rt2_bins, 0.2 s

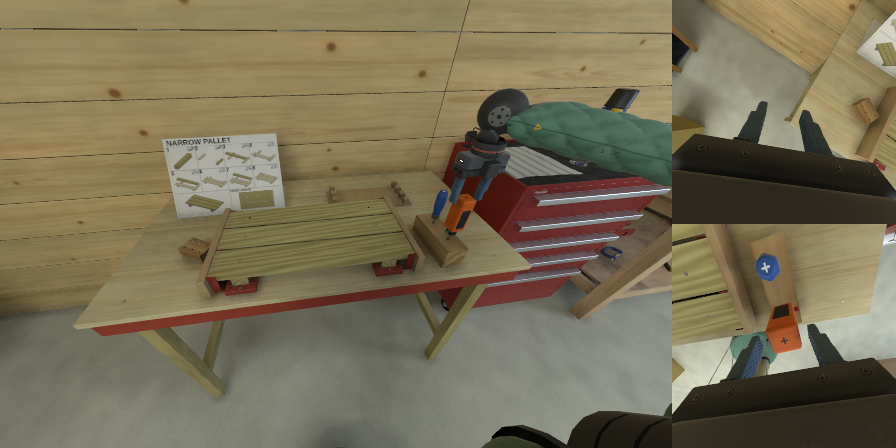R 594 -439 228, -1 0 -100, 4 -100 0, 64. L 499 661 303, 51 18 -84, 34 -94 0, 46. Base. Head -9 39. Camera 140 -12 553, 76 -12 -63, -16 -99 0

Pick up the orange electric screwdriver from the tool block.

0 128 128 102 129 126 127 125 128 128 128 128 128 128 149 128 128 128 128 128
